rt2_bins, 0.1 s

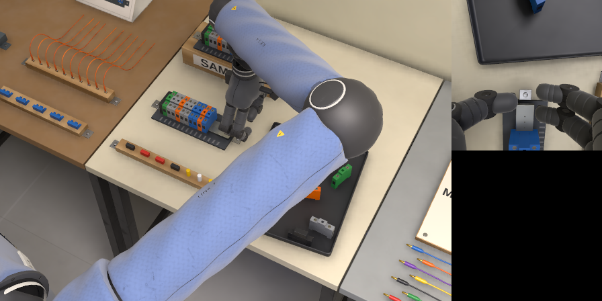R 760 27 889, -2 -3 -100, -96 -26 3, 21, tips 0 -23 158, 15 20 160, -15 22 161. Base. Camera 27 -706 2181, 40 44 -80, 72 -69 -2

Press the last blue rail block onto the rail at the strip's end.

0 130 116 128 128 127 114 219 128 128 128 128 128 128 128 128 128 128 128 128
